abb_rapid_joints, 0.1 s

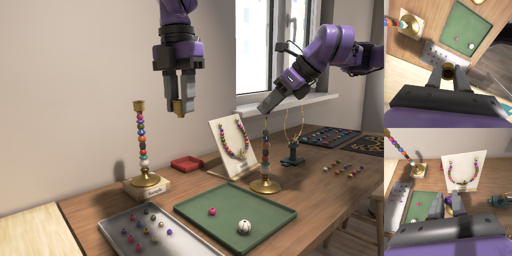R joints 89 26 95 121 -95 -115 -54, 489 0 234, 70 5 -71, 7 -100 0, 22. L joints 148 21 18 87 -6 -81 137, 551 263 268, 0 0 -100, -99 -12 0, 30. Torso joints 761. Base. Camera 192 621 332, 66 -72 -22, -74 -67 -5
T_ROB_R: MoveAbsJ [89.4,25.7,94.9,120.9,-95.0,-115.0,-54.3], vmax, fine, tool0;
T_ROB_R: g_MoveTo 21.7;
T_ROB_L: MoveAbsJ [148.0,21.4,18.5,86.9,-6.4,-81.4,137.1], vmax, fine, tool0;
T_ROB_L: g_MoveTo 29.8;
Set_torso [760.8];
Set_base [0.0,0.0,0.0];

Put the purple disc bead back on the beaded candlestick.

T_ROB_R: MoveAbsJ [89.3,26.0,94.8,121.1,-95.3,-114.8,-54.4], vmax, fine, tool0;
T_ROB_R: g_MoveTo 17.8;
T_ROB_L: MoveAbsJ [148.1,21.4,18.5,86.9,-6.4,-81.4,137.2], vmax, fine, tool0;
T_ROB_L: g_MoveTo 0.0;
